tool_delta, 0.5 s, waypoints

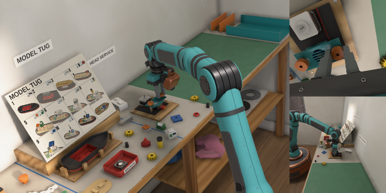R -45 986 1756, 0 100 0, 71 0 70, 25. Camera 1051, -6 49 87, 99 12 0

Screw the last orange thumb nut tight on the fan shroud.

R501500499500500484515
